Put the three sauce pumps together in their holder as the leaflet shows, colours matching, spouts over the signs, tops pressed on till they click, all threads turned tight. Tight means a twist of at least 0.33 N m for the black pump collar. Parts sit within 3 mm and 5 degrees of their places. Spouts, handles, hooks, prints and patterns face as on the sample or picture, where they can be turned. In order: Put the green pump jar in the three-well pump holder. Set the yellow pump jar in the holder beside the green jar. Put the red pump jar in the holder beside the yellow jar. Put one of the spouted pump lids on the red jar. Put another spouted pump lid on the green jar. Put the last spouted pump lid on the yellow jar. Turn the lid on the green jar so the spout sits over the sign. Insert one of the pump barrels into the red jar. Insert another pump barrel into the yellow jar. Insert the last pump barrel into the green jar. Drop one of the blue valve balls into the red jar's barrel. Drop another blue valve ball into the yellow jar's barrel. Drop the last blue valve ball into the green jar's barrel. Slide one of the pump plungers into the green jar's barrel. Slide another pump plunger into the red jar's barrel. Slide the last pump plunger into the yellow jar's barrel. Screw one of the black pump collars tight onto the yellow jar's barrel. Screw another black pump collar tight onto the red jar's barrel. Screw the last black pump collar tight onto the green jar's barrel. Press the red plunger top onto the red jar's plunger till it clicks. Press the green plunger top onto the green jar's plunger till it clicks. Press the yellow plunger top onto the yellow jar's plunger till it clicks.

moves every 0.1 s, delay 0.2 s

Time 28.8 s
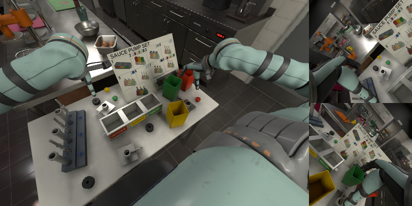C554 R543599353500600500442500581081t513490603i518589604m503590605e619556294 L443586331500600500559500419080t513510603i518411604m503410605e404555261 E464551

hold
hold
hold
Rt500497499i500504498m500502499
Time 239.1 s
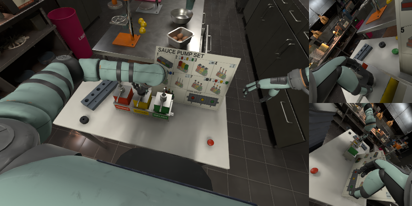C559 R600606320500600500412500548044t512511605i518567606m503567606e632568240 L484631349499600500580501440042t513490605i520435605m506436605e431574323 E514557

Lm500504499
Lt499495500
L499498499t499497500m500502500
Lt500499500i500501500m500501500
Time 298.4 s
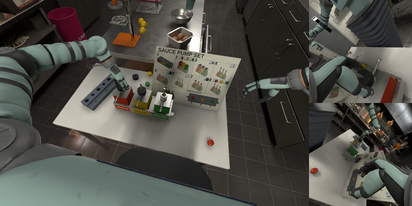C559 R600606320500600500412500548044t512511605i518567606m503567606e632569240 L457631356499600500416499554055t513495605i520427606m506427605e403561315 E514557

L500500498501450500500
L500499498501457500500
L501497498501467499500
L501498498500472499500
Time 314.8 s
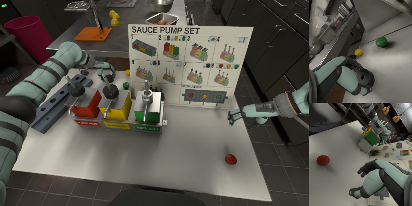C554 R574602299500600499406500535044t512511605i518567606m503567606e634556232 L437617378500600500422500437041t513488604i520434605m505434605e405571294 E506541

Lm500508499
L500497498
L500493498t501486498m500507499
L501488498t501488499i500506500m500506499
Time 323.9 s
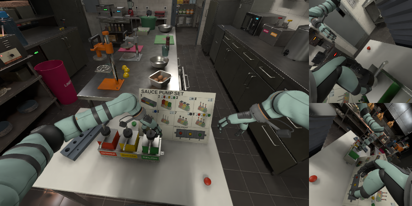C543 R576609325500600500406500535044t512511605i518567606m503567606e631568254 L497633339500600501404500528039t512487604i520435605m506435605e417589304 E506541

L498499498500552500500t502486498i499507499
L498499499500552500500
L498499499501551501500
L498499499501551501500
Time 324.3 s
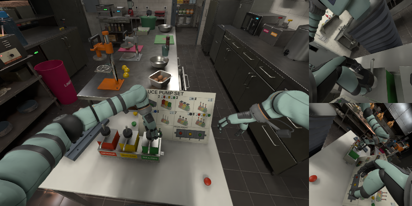C543 R576610325500600500406500535044t512511605i518567606m503567606e631568254 L496633338501600500448501586040t512487604i520435605m505435605e433584311 E506541

L498499499501552501500
L498500500501552500500e531483501
L498500500501551500500e523478503
L497499500501551501500e515479503
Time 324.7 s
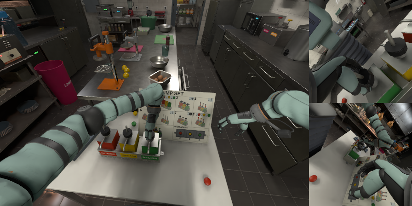C543 R576609325500600500406500535044t512511605i518567606m503567606e631568254 L496633338501600500524500597039t513487604i519435605m505435605e450578313 E506541

L498499500500552501500t500490499i500505500m500504499e508483503
L498499501500552500500t500488499i500506500m500505499e499489503
L498499500500551500500t500487499e491495503
L498500500500551500500t500485498i500507499m500506499e486502502
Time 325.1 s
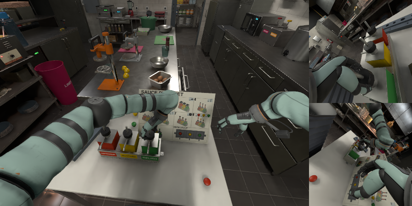C543 R576610325500600500406500535044t512511605i518567606m503567606e631568254 L495634339500600499586500550040t513487604i519435605m505435605e457569315 E506541

L499500500500549499500
L499499500500540499500
L499499500500528500500i499507499
L499499500501515500500
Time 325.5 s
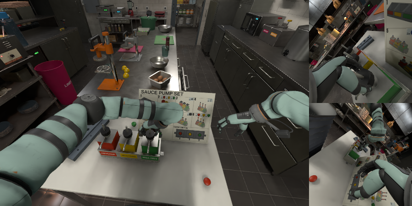C543 R576610325500600500406500535044t512511605i518567606m503567606e631568254 L495634340500600499597500475039t512487605i520435605m505435605e450570316 E506541

hold
hold
Lt501490499i500505500m500504499
Lt501492499i500504499m500503499
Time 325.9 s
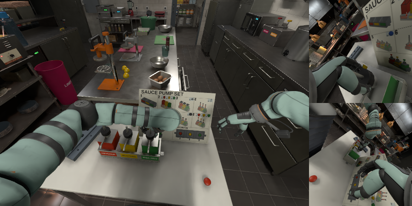C543 R576610325500600500406500535044t512511605i518567606m503567606e631568254 L495634340499600500586500450039t512487605i520435605m505435606e445574315 E506541

Lt500497500i500501500m500501500
Lt500501500i499500500m500499500
L500498498t500501500i500499500m500499500
L500498497500498499500t500502500i500498500m500498500
L500498497500490499500t500502500i500498500m500498500
L499498498500479500500t500505500i500494500m500494500
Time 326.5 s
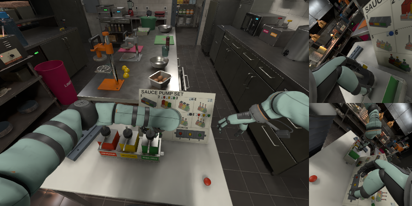C543 R576610325500600500406500535044t512511605i518567606m503567606e631568254 L496634339500600500587500451043t512489605i520433605m505434606e445574315 E506541

L499498499500465501500t500505500m500494500
L499498499500455500500
L499498499500451500500
L499498499500451500500
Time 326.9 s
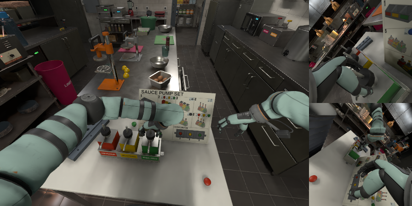C543 R576610325500600500406500535044t512511605i518567606m503567606e631568254 L496634339500600500599500490053t512493605i520428605m505428606e451568316 E506541

L499497499500451500500
L498498499500451500500
L498499498500451500500
L499498498500451499500e486511501
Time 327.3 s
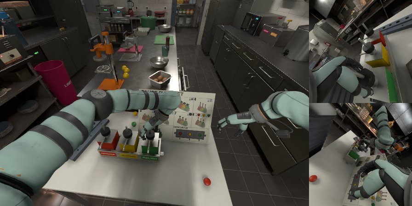C543 R576610325500600500406500535044t512511605i518567606m503567606e631568254 L496633339500600500579500561055t512495605i520427605m505427606e459564315 E506541

L499498498500451499500e474520501
L498499499500451500500e468523499
L498499499500451500500
L499498499500451500500
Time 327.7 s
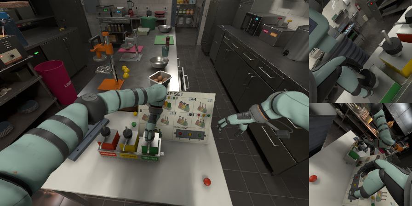C543 R576610325500600500406500535044t512511605i518567606m503567606e631568254 L496633339500600500515500599055t512495605i520427605m505427606e452568316 E506541

L499499499500451500500
L499499499500451499500
L499499499500451499500
L499499499500451500500
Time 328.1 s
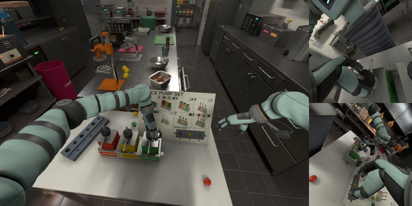C543 R576610325500600500406500535044t512511605i518567606m503567606e631568254 L496634339499600500442500582055t512495605i520427605m505427606e434573315 E506541

L499498499501451500500
L499499498501453499500
L499499498501461499500
L500498498500472499500
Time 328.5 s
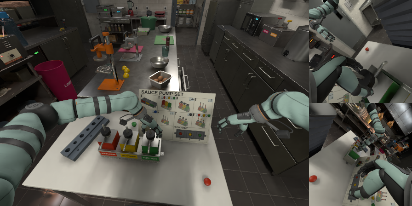C543 R576610325500600500406500535044t512511605i518567606m503567606e631568254 L496633339499600500402499519055t512495605i520427605m505427606e416572310 E506541

L500498498500486499500
L500499498500496500500
hold
hold
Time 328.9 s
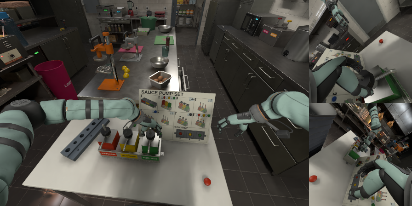C543 R576610325500600500406500535044t512511605i518567606m503567606e631568254 L496633339500600500401500484055t512495605i520427605m505427606e410568309 E506541

Lt500497500i500503500m500503500
L499499499t500495500i500505500m500505500
Li500505500m500505500
Lt500496500i500505500m500505500
Lt500496500
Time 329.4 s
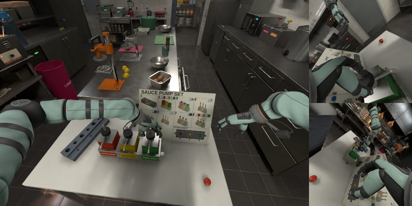C543 R576610325500600500406500535044t512511605i518567606m503567606e631568254 L496634339500600500401500484051t512493605i520429605m505429606e410568309 E506541

L499499499500502500500i500501500m500502499
L499499499500511500500t501492499i500502500m500503499
L500499499500522500500t501488498i500504499m500505498
L500500498500534500500i500505500
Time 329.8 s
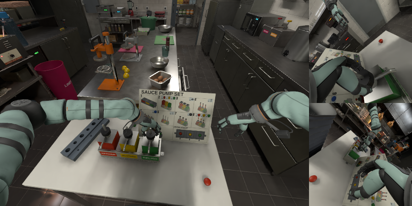C543 R576610325500600500406500535044t512511605i518567606m503567606e631568254 L496634339500600500401500486043t513489605i520434605m505434606e410568309 E506541

L499500498500544500500t499487498i499508499m500508498
L499499498500549499500t499489498m500507499
L500499499500550499500t499491499i500506499
L500499499500550500500t500492500i500505500m500505500
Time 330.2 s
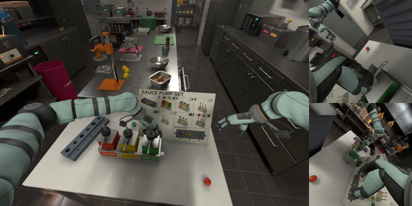C543 R576610325500600500406500535044t512511605i518567606m503567606e631568254 L496634339499600500406500534040t513487604i520434605m505434605e417573311 E506541

L499499498501550501500t499494500i500503500m500503500
L499500498501550501500t499495500e550493507
L499500499501550500500t499496500i500501500m500502500
L499499499501550500500m500501500
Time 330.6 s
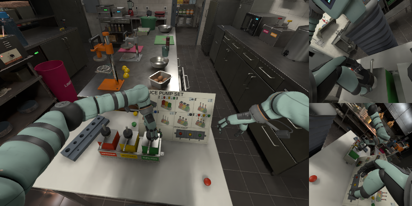C543 R576610325500600500406500535044t512511605i518567606m503567606e631568254 L496634339501600499456501590040t513488605i520436605m505435605e436574314 E506541

L498499499501550501500t499497500
L498499499501550501500i500501500
L498499499501550501500
L498499500502550501500e513494500
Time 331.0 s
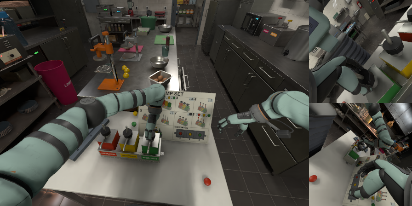C543 R576610325500600500406500535044t512511605i518567606m503567606e631568254 L496634339501600499530501595041t513489605i520435605m505435605e453572315 E506541

L498499500502550501500e505489502
L498499500501550500500m500501500e496492502
L498499500501550500500e491495503
L499499499501550500500
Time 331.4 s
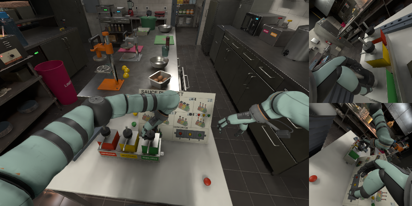C543 R576610325500600500406500535044t512511605i518567606m503567606e631568254 L496634339500600499588500548041t513489605i520435606m505435605e457569315 E506541

L499499499500548500500
L499499500500538500500
L498499500500527500500t499496499
L499498499500515500500
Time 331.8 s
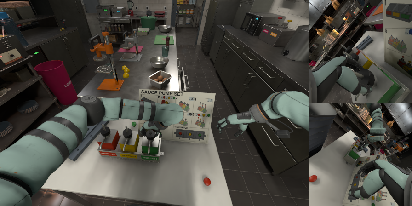C543 R576610325500600500406500535044t512511605i518567606m503567606e631568254 L496634339500600499596500474042t513489605i520434606m505435606e450571316 E506541

hold
hold
hold
Lt500498500
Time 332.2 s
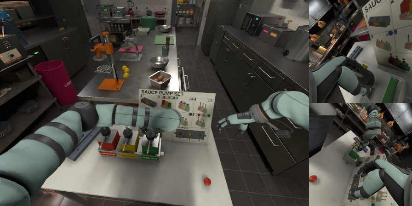C543 R576610325500600500406500535044t512511605i518567606m503567606e631568254 L496634339500600500586500450041t512489604i520434606m505435606e445575315 E506541

Lt500499500i500501500m500501500
L499497499t500501500i500499500m500499500
L499497499500498499500t500501500i500498500m500498500
L499497499500490500500t500502500i500498500m500498500
L499498499500479500500t500503500i500497500m500497500
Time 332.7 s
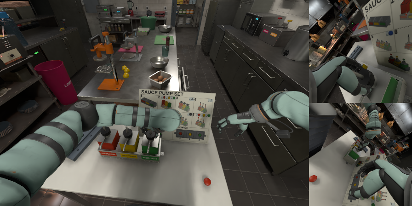C543 R576610325500600500406500535044t512511605i518567606m503567606e631568254 L496634339500600499587500450043t512490604i520434606m505434606e445575315 E506541

L499499499500465500500t500506500i500494500m500493500
L499499498500455500500t500504500
L499498498500451500500m500496500
L498497499500451500500t501500500
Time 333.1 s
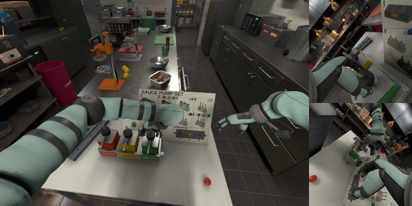C543 R576610325500600500406500535044t512511605i518567606m503567606e631568254 L496634339500600500599500489052t512494604i520429606m505429606e451569316 E506541

L498497499500451500500
L499498498500451500500
L499498498500451500500
L499499499500451500500e488510500
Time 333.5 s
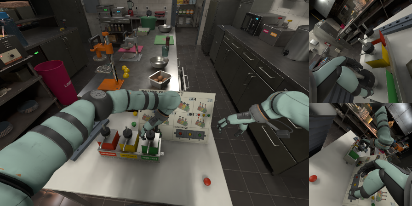C543 R576610325500600500406500535044t512511605i518567606m503567606e631568254 L496633339500600500579500561055t513495604i520427606m505427606e459564315 E506541

L499499499500451499500e475520500
L498499498500451499500e466522500
L498499499500451500500
L498499499500451500500e458512498
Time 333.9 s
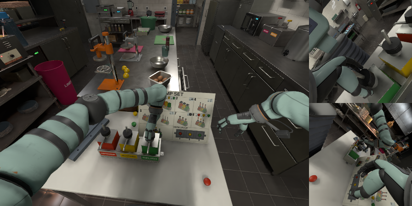C543 R576610325500600500406500535044t512511605i518567606m503567606e631568254 L496634339500600500515500599055t513495604i520427606m505427606e453568316 E506541

L499498499500451500500
L499499499500451500500
L499499499500451499500
L499499499501451499500
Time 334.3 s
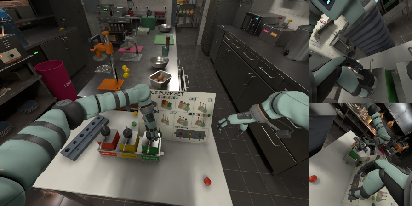C543 R576610325500600500406500535044t512511605i518567606m503567606e631568254 L496633339499600500442500582055t513495604i520427606m505427606e434573315 E506541

L499499499501451500500e462491489
L499499498501452500500
L499498498501461499500
L500498498500473499500
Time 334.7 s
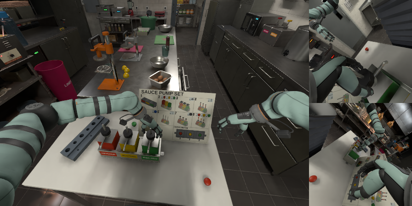C543 R576610325500600500406500535044t512511605i518567606m503567606e631568254 L496634340499600500402499519055t513495604i520427606m505427606e416573310 E506541

L500499498500486499500
hold
L499499499
L499498499500500500500
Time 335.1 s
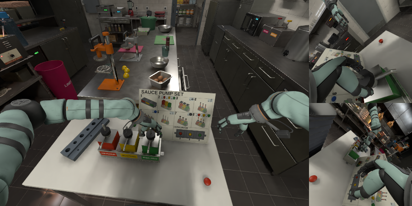C543 R576610325500600500406500535044t512511605i518567606m503567606e631568254 L496634339500600500401500484055t513495604i520427606m505427606e410568309 E506541

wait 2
Lt500497500i500502500m500503500
L500500499t500495500i500504500m500505500
Lt500495500
Lt500495500i500504500m500505500
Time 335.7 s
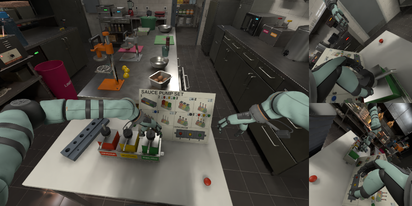C543 R576610325500600500406500535044t512511605i518567606m503567606e631568254 L496634339500600500401500484053t513493604i520428606m505428606e410568309 E506541

Lt499500500i500501500m500501500
L499499499500502500500t500496500i500501500m500502499
L499499499500511500500t500491499i499503499m500504498
L499499499500522500500t501485498i499507499m500507498
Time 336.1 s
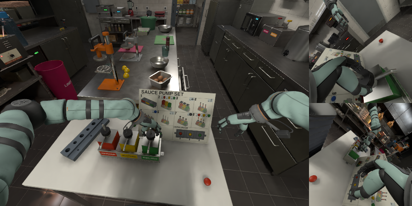C543 R576610325500600500406500535044t512511605i518567606m503567606e631568254 L496634339500600500401500485045t513490604i520432606m505433606e410568309 E506541

L500499498500534500500
L500499498500544500500t500486498i500506500m500508499
L500499498500549499500t500488498m500507499
L500499498500550499500t500489499i500505500
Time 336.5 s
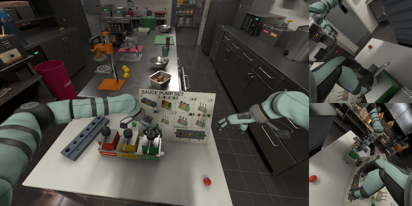C543 R576610325500600500406500535044t512511605i518567606m503567606e631568254 L496634339499600500403500525040t513486604i520434605m505434605e414571310 E506541

L499499498500550500500t500491499i500503499m501505499
L499499498501550501500t500494500i500502500m501503500
L499499498501550501500t500495500i500501500
L499499498501550501500t500496500m500502500e549493503
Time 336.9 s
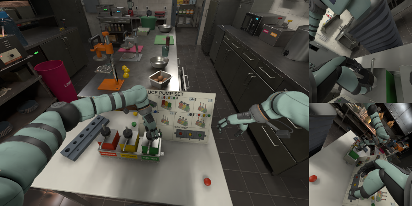C543 R576610325500600500406500535044t512511605i518567606m503567606e631568254 L496634339501600499447501585040t513487604i520434605m505435605e430574313 E506541

L498500499501550501500t499496500i499500500m500501500
L498499499501550501500t499497500
L498499499501550501500
L498499499501550501500t499494499i500501500m500502499
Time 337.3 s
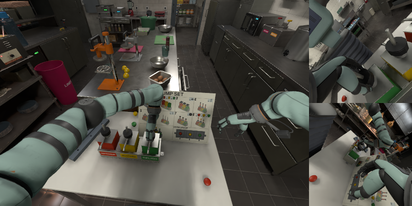C543 R576610325500600500406500535044t512511605i518567606m503567606e631568254 L496634339501600499521501598041t513488605i520434605m505435605e450572315 E506541

L498499500501550501500t499492499i500502500m500503499e511494499
L498499500501550500500t499492499e504489502
L497499500501550500500e496491503
L497499500501550500500t499494499e490495503
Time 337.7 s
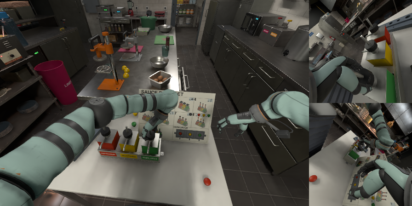C543 R576610325500600500406500535044t512511605i518567606m503567606e631568254 L496634339500600499583500556040t513487605i520434605m505435605e457571314 E506541

L498499499501550500500t499495500
L498499499500548500500i500501500m500502500
L498499500500538500500t499496500
L499499500500527500500t499495499
